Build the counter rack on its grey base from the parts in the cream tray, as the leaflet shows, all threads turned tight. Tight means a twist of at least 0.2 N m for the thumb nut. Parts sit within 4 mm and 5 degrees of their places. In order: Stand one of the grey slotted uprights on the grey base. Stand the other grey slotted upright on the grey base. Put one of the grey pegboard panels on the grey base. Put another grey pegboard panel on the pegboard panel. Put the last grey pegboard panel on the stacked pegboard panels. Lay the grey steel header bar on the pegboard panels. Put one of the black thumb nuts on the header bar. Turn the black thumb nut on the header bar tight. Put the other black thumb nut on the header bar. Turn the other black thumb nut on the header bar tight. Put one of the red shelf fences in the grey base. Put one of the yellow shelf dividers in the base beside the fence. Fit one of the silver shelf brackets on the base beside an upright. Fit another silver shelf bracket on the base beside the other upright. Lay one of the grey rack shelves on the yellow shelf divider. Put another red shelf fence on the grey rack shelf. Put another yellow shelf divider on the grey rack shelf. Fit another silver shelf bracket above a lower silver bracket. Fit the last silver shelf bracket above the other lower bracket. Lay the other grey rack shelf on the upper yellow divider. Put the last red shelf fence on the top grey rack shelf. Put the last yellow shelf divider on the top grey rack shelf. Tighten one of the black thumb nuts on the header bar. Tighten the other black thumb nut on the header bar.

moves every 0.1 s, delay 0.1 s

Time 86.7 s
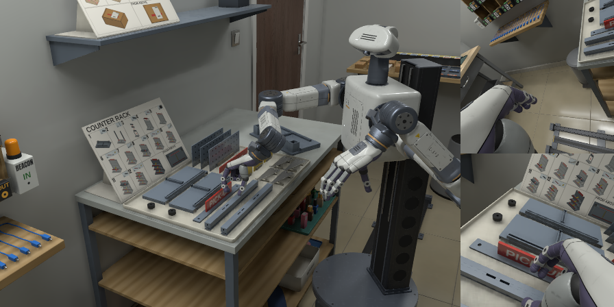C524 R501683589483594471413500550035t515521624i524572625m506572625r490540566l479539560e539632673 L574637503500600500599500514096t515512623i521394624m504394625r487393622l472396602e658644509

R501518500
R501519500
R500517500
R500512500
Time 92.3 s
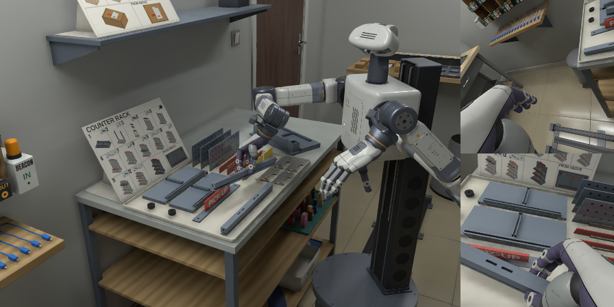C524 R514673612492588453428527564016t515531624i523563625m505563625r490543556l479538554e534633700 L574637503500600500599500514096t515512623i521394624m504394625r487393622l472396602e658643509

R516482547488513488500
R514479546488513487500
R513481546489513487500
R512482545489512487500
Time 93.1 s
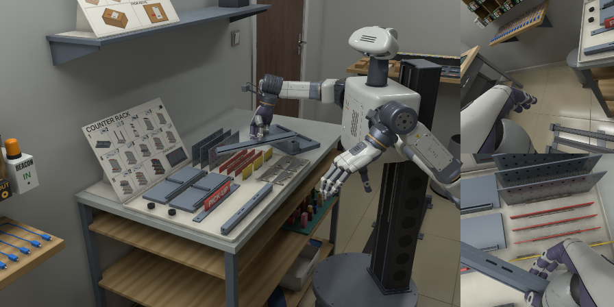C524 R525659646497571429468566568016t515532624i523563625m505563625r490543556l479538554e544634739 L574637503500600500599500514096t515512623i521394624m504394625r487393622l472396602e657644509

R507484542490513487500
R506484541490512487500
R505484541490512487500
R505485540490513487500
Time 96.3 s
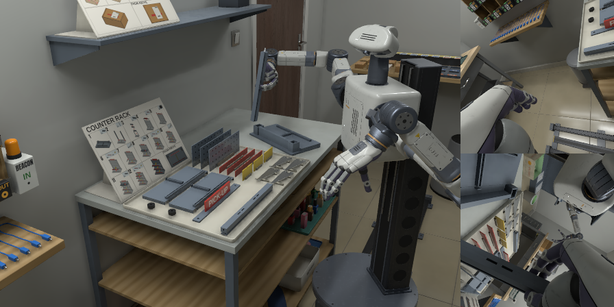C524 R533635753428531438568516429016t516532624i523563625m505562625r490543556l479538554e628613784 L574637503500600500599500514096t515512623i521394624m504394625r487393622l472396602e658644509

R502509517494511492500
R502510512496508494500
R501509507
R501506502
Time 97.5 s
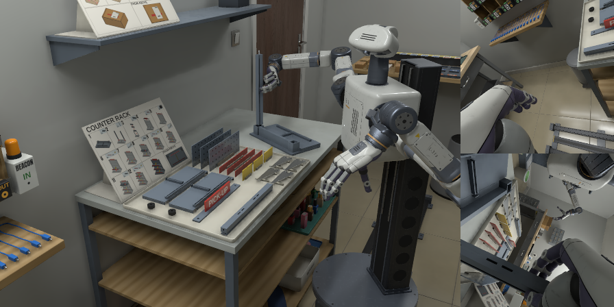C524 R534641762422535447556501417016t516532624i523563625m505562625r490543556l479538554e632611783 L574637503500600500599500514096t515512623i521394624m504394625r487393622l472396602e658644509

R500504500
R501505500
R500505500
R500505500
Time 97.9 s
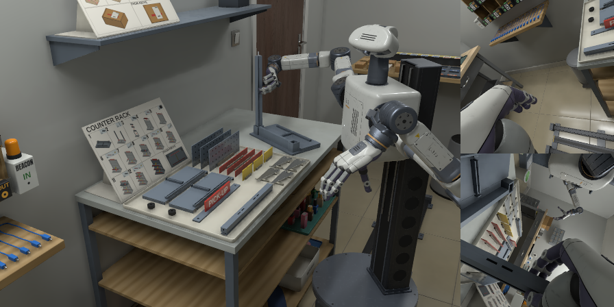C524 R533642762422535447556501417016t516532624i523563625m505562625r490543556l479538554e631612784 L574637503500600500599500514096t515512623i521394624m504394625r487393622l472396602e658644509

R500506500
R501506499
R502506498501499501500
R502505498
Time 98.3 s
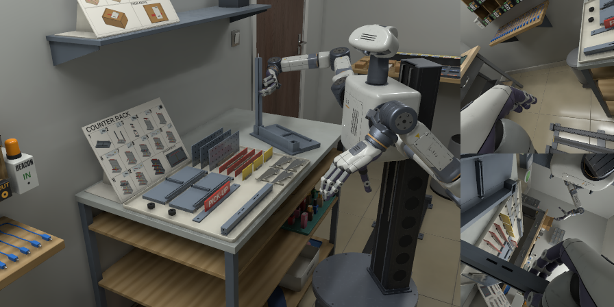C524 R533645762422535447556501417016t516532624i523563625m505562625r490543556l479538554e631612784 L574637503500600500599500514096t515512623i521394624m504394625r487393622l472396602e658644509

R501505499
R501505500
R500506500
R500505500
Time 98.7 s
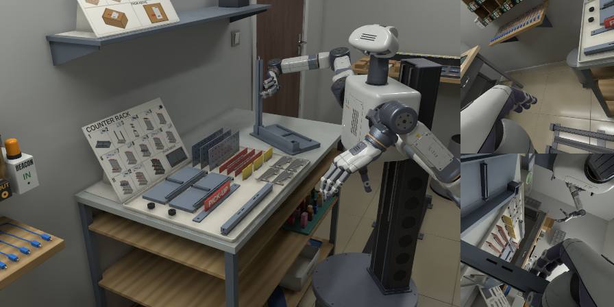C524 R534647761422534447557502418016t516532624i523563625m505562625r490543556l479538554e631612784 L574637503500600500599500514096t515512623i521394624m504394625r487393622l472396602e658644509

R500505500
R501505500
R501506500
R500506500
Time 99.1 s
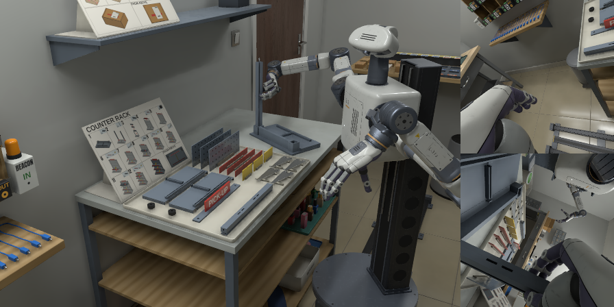C524 R534649761422535447557502418016t516532624i523563625m505562625r490543556l479538554e630612784 L574637503500600500599500514096t515512623i521394624m504394625r487393622l472396602e658644509

R500506500
R500505500
R500505500
R500505499
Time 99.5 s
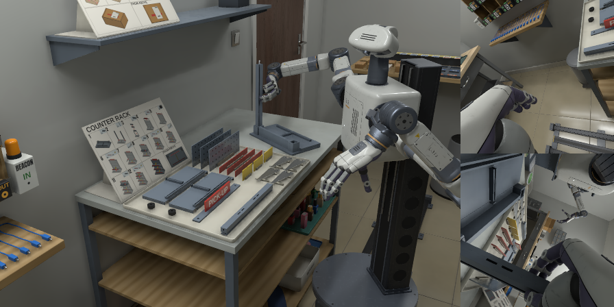C524 R534652761423535447557502418016t516532624i523563625m505562625r490543556l479538554e630613784 L574637503500600500599500514096t515512623i521394624m504394625r487393622l472396602e658644509

R500504500
hold
R500502500
R500502500
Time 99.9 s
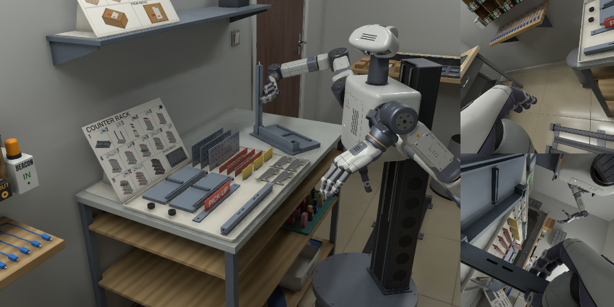C524 R534653761422534447557502418016t515532624i523563625m505562625r490543556l479538554e629613784 L574637503500600500599500514096t515512623i521394624m504394625r487393622l472396602e658644509

hold
Rt502522492i499489497m500489496
Rt501508498i500496499m500496499
Rt500499500i500501500m500501500
Rt500497500i500503500m500503500
Rt500496500i500505500m500505500
Rt500492500i500508500m500508500r500498504l500500502
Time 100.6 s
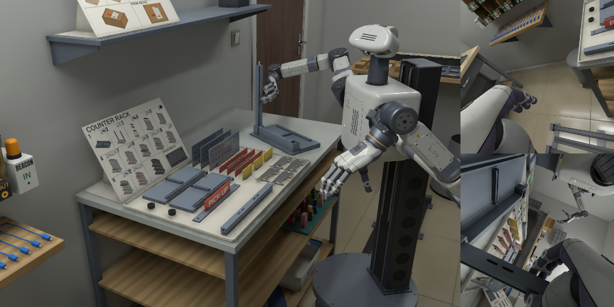C524 R534653761422534447557502418020t515529624i523565625m505564625r490543556l479538554e629613784 L574637503500600500599500514096t515512623i521394624m504394625r487393622l472396602e658644509

Rt500494500i500505500m501506500r500499503l500501504
Rr500498507
Rr500499504l500501503
Ri501500500r500500504
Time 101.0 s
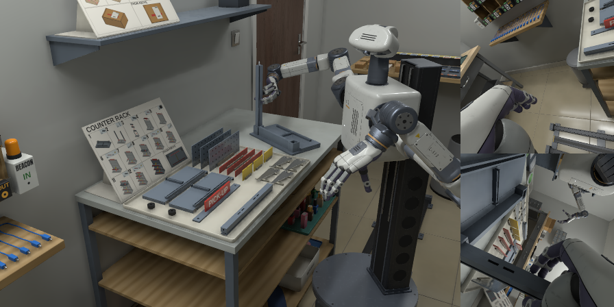C524 R534653761422535447557502418034t515522624i523571625m506572625r490542560l479538557e629613784 L574637503500600500599500514096t515512623i521394624m504394625r487393622l472396602e658644509

Rr500500502
Rr500500502l500500501
Rr500500502
Rr500500502
R501500501t500499500i500501500m500501500r500499501
R502500502
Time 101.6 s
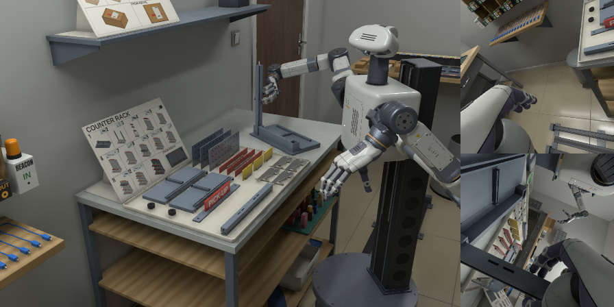C524 R534653761422535447557502418034t515522624i524571625m506572625r490541565l478539559e629613784 L574637503500600500599500514096t515512623i521394624m504394625r487393622l472396602e658644509

R505498504
R509496506
R512495508
R515494510
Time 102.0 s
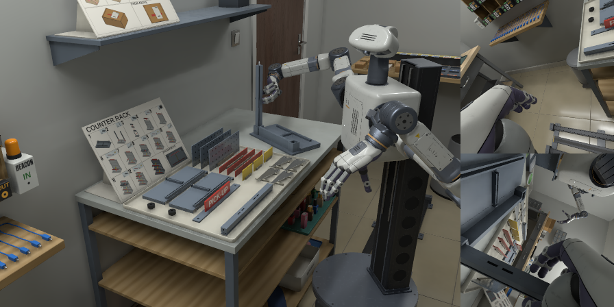C524 R535653763422535447557502418036t514521624i524572626m506573625r490540566l478539560e631612784 L574637503500600500599500514096t515512623i521394624m504394625r487393622l472396602e658644509

R515494510
R514494510
R511496508
R507498505
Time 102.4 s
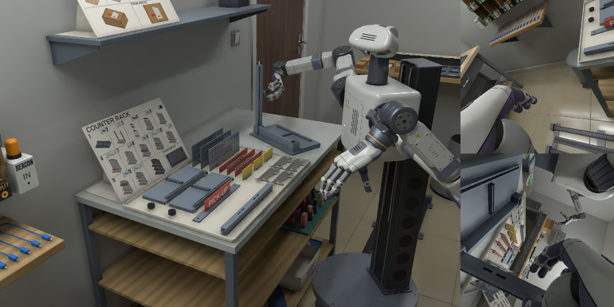C524 R542650767422534447557502418036t514521624i524572626m506573625r490540566l478539560e635610782 L574637503500600500599500514096t515512623i521394624m504394625r487393622l472396602e658644509

R504499503
hold
hold
hold
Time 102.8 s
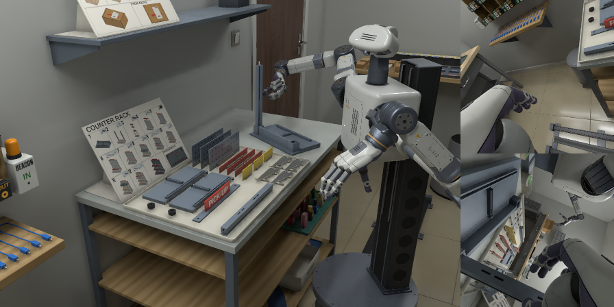C524 R543650768422534447557502418036t514521624i524572626m506573625r490540566l478539560e636609782 L574637503500600500599500514096t515512623i521394624m504394625r487393622l472396602e658644509

hold
B503504495
B509511487
B516520478
B521528470
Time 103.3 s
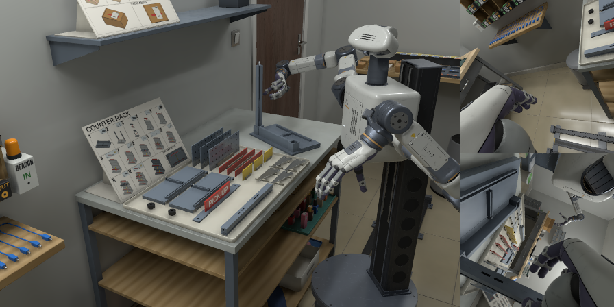C524 R545650768421534449555502417036t514521624i524572626m506573625r490540566l478539560e637609780 L569636502500600499599500512096t515512623i521394624m504394625r487393622l472396602e654644507

B526536462
B530544454
B532550450
B533555445
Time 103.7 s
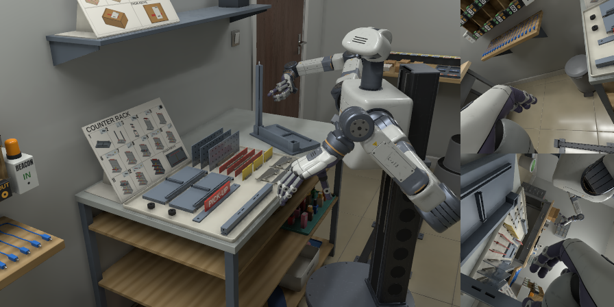C524 R550650761416534459545502411036t514521624i524572626m506573625r490540566l478539560e643609765 L542636494500600500600500500096t515512623i521394624m504394625r487393622l472396602e630644491

B532559442
B530561442
B528562442
B523561444
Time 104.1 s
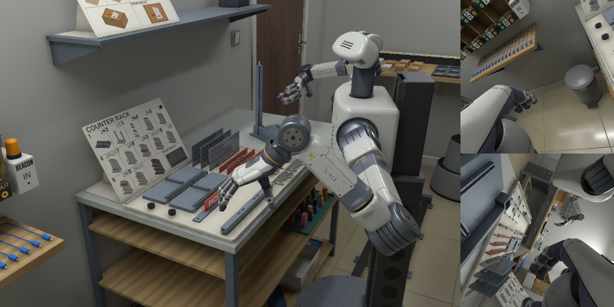C524 R560650748410534474529502404036t514521624i524572626m506573625r490540566l478539560e651609737 L507637486500600500599500483096t515512623i521394624m504394625r487393622l472396602e593644469

B519559446
B516554452
B512547458
B508538465
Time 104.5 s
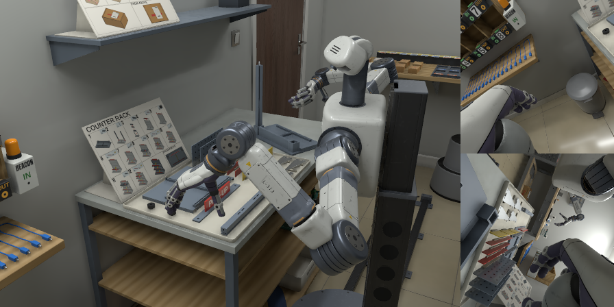C524 R570650733407534488514503401036t514521624i524572626m506573625r490540566l478539560e658609707 L477637482500600500595500468096t515512623i521394624m504394625r487393622l472396602e558644451

B506530473
B503520482
B501510491
hold
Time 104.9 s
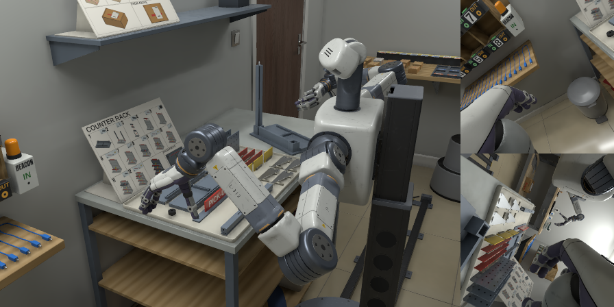C524 R575650725406535495507503400036t514521624i524572626m506573625r490540566l478539560e662609690 L465637481500600500592500461096t515512623i521394624m504394625r487393622l472396602e541644444

hold
hold
hold
hold
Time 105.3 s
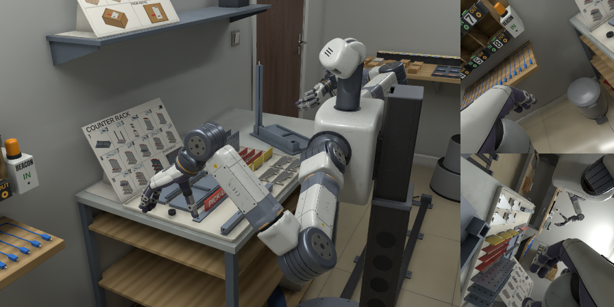C524 R575650725406534495507502400036t514521624i524572626m506573625r490540566l478539560e662609690 L465637482500600500592500461096t515512623i521394624m504394625r487393622l472396602e540644444

R498501495500498499500
R496504489500496499500
R492507478500493498500
R488510467500490497500
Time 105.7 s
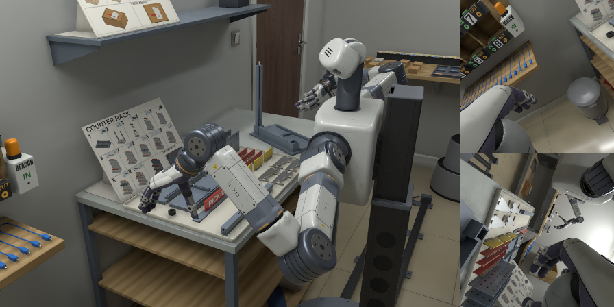C524 R574651722407535491510502401036t514521624i524572626m506573625r490540566l478539560e662609690 L465637482500600500592500461096t515512623i521394624m504394625r487393622l472396602e540644444

R483513458500487495500
R480515453501485494500
R479515451502484494500
R479514449502484494500
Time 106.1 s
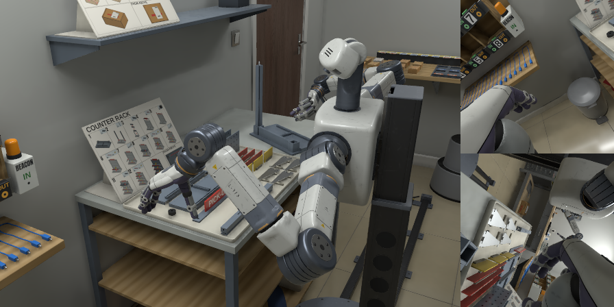C524 R568656705412542476528502404036t514521624i524572626m506573625r490540566l478539560e660609691 L465637482500600500592500461096t515512623i521394624m504394625r487393622l472396602e540644444

R479513449503484494500
R478512449504485494500
R476511450506485494500
R476510449506486493500
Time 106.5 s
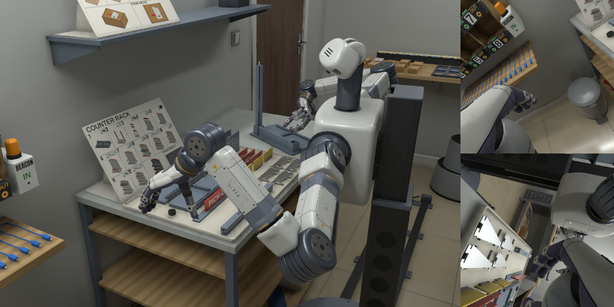C524 R559662684423550460547503412036t514521624i524572626m506573625r490540566l478539560e655611696 L465637482500600500592500461096t515512623i521394624m504394625r487393622l472396602e540644444

R475509449507486493500
R475508448508487493500
R475507448509488493500
R475507448510489492500
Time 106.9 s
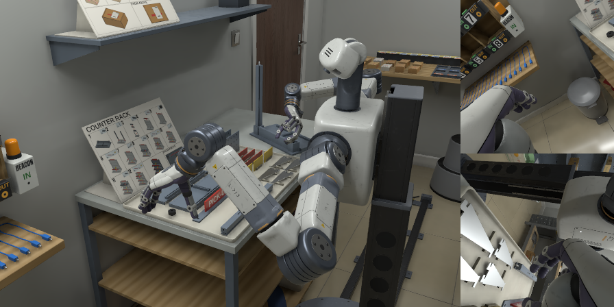C524 R550666663437562453564506423036t514521624i524572626m506573625r490540566l478539560e644619704 L465637482500600500592500461096t515512623i521394624m504394625r487393622l472396602e540644444

R474507447511489492500e433547520
R474507447512490492500e422543514
R474506447512491491500
R475506446513492490500
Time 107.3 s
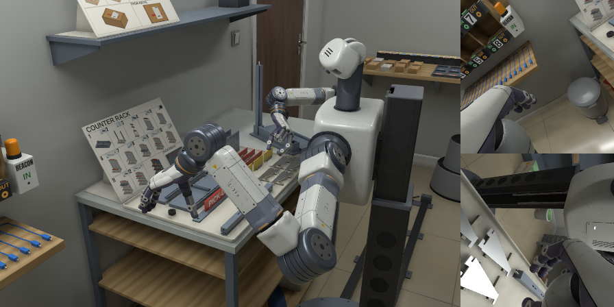C524 R540669643451575455575510435036t514521624i524572626m506573625r490540566l478539560e619637712 L465637482500600500592500461096t515512623i521394624m504394625r487393622l472396602e540644444

R475507445513493490500
R475508446514494490500
R475508445514495489500
R476508444514496489500
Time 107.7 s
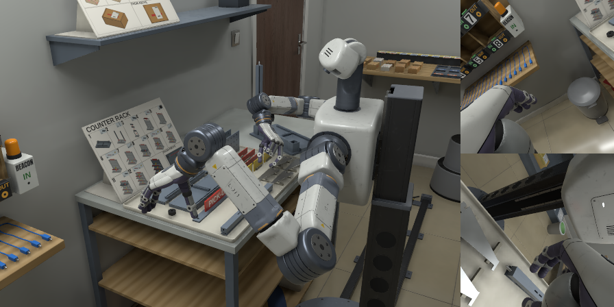C524 R531673622466588467582510444036t514521624i524572626m506573625r490540566l478539560e582646708 L465637482500600500592500461096t515512623i521394624m504394625r487393622l472396602e540644444

R477508444513497489500
R478509445513497489500
R479509448512498489500
R481509452512499489500
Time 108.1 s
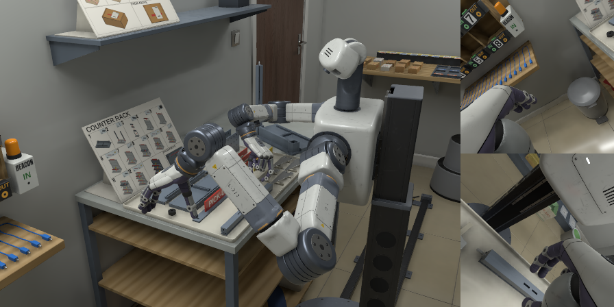C524 R522677601483597483586506449036t514521624i524572626m506573625r490540566l478539560e550646689 L465637482500600500592500461096t515512623i521394624m504394625r487393622l472396602e540644444

R484508458510500491500
R487507464508500492500
R490506472506500494500
R492505478505500495500
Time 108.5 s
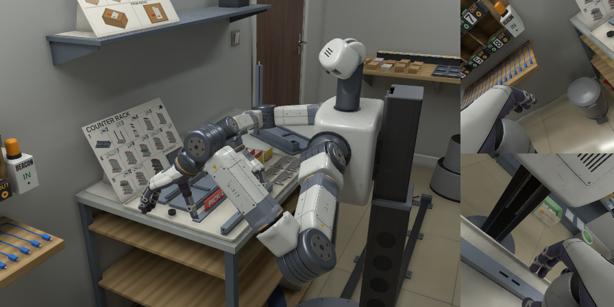C524 R516680586496600496587502450036t514521624i524572626m506573625r490540566l478539560e533643669 L465637482500600500592500461096t515512623i521394624m504394625r487393622l472396602e540644444

R495504485503500497500
R497502490502500498500
R498501496
hold
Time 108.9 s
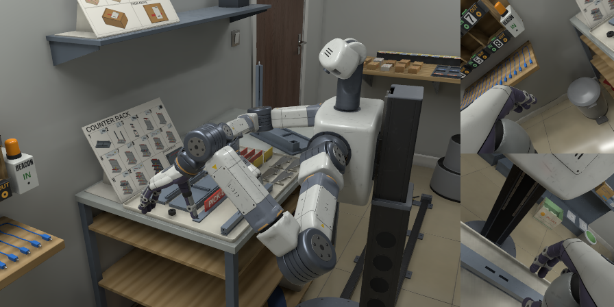C524 R515681580500600501587500450036t514521624i524572626m506573625r490540566l478539560e528643660 L465637482500600500592500461096t515512623i521394624m504394625r487393622l472396602e540644444

hold
hold
hold
R500504500
R500509501
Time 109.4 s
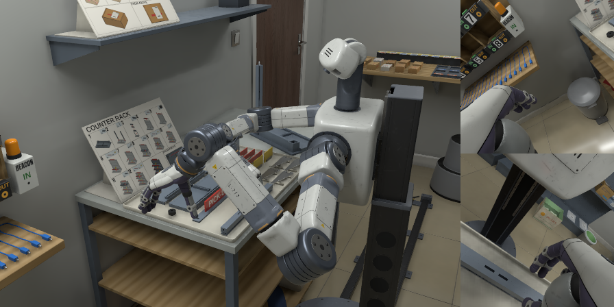C524 R514681580500600500587500450036t514521624i524572626m506573625r490540566l478539560e528643659 L465637482500600500592500461096t515512623i521394624m504394625r487393622l472396602e540644444

R500515501
R500518501
R500518501
R500517500
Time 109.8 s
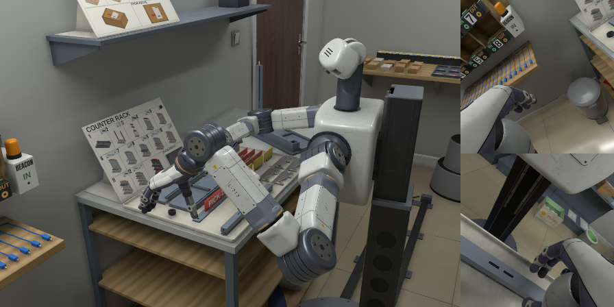C524 R515687580500600500587500450036t514521624i524572626m506573625r490540566l478539560e529645660 L465637482500600500592500461096t515512623i521394624m504394625r487393622l472396602e540644444

R500512500
R500508500
R500504500
hold
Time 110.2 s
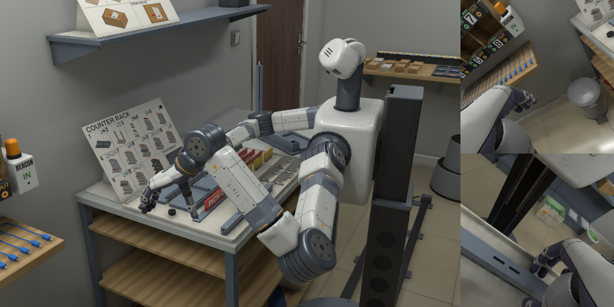C524 R514692580500600500587500450036t514521624i524572626m506573625r490540566l478539560e529648660 L465637482500600500592500461096t515512623i521394624m504394625r487393622l472396602e540644444

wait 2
Rt501504500i500494500m500495500
hold
Rt500504501i500494500m500495500
Rt500503501i500494500m500494500
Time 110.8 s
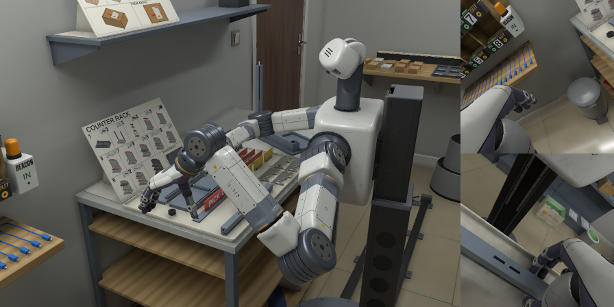C524 R514692580500600500587500450029t515524624i524568626m506569626r490540566l478539560e529648660 L465637482500600500592500461096t515512623i521394624m504394625r487393622l472396602e540644444

Rt500504500i500494500m500495500
Rt500506500i500494500m500494500
Rt500506500i499500500m500494500
Rt500501500m500494500
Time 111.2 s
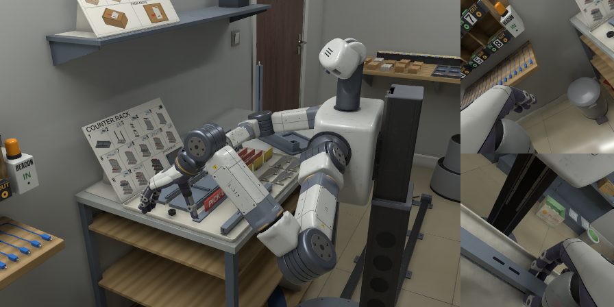C524 R515692580500600500587500450020t515528625i524562626m506563626r490540566l478539560e529648660 L465637482500600500592500461096t515512623i521394624m504394625r487393622l472396602e540644444

Rt501512496i499492497m500495497r500500499l501501499
Rt502524491i498486495m499490494r500500497l501501498
Rt504533486i498483494m499486492l501500497
Rr500500497l500500497
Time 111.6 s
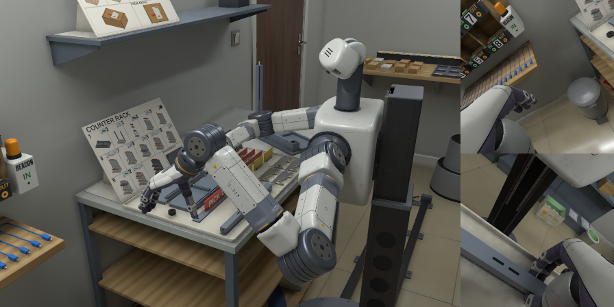C524 R514692580500600500587500450017t515529625i524561625m506561625r490540565l479539558e529648660 L465637482500600500592500461096t515512623i521394624m504394625r487393622l472396602e540644444

Rr500500497
Rr500500497l501500498
Rr500500497l501501498
hold
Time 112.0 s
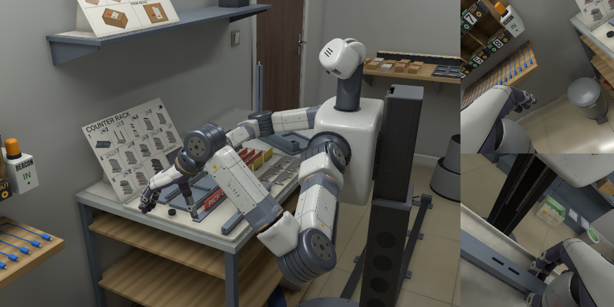C524 R514692580500600500587500450016t515530624i525560625m507561625r490540561l479539555e529648660 L465637482500600500592500461096t515512623i521394624m504394625r487393622l472396602e540644444

Ri496484494r500501497l500500498
hold
R500497500l500500498
R500493500
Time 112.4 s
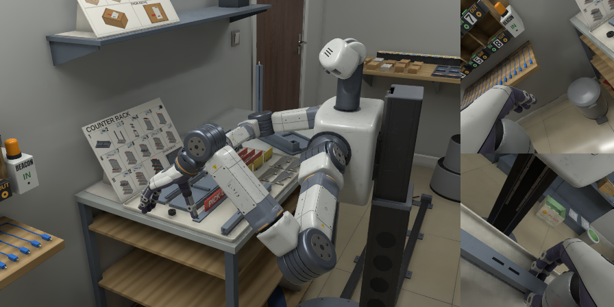C524 R514692580500600500587500450016t515530624i524561625m507561625r491541558l479540553e529648660 L465637482500600500592500461096t515512623i521394624m504394625r487393622l472396602e540644444

R500487500t504531488r499501499l500501499
R500481500
R500477500
R500478499r500502499l500501499
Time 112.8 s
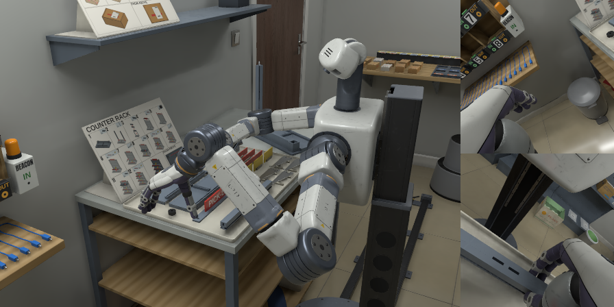C524 R514686581500600500587500450016t515530624i524561626m507561625r490541557l479541551e529646660 L465637482500600500592500461096t515512623i521394624m504394625r487393622l472396602e540644444

R500484499
R500489500
R500494500
hold
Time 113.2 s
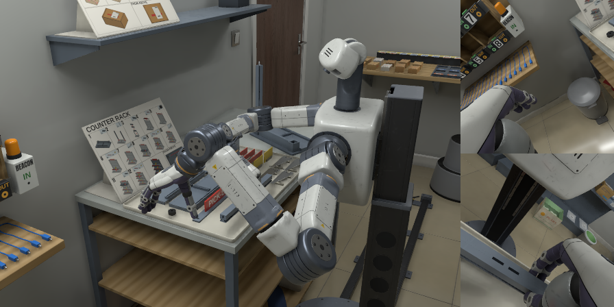C524 R514681580500600500587500450016t515530624i524561626m507561625r490543556l478542551e528642660 L465637482500600500592500461096t515512623i521394624m504394625r487393622l472396602e540644444

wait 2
Rl501498502
hold
Rl501498502
Rl502498502
hold
